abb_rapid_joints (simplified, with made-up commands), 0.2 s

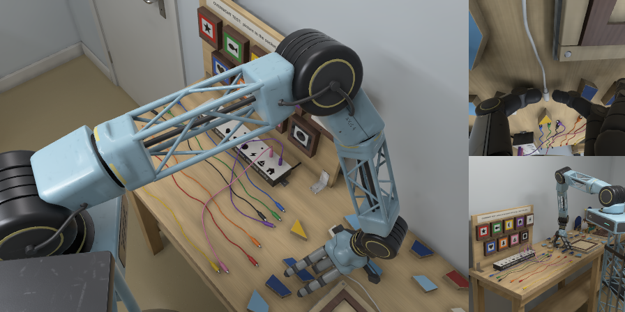R joints 70 74 -21 91 -124 -46 -69, 170 -589 12, 23 27 -93, -52 84 12, 17, tips 0 -21 158, 30 124 157, 0 19 160, -30 125 157. Torso joints 822. Base. Camera -302 -284 1156, 60 -6 -80, -10 -99 0
MoveAbsJ [70.1,74.5,-21.1,91.1,-124.4,-46.1,-69.1], v10, fine, tool0;
g_MoveTo 17.0;
Set_thumb [0.0,-21.1,157.9];
Set_index [30.3,124.3,157.0];
Set_middle [0.0,19.2,159.9];
Set_ring [-30.3,124.7,157.0];
Set_torso [821.5];
Set_base [0.0,0.0,0.0];

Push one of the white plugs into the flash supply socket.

MoveAbsJ [70.2,74.8,-20.9,91.1,-124.1,-45.6,-69.4], v30, fine, tool0;
Set_thumb [0.0,-21.5,157.6];
Set_index [30.3,123.8,157.8];
Set_middle [0.0,19.5,160.0];
Set_ring [-30.3,125.1,156.9];
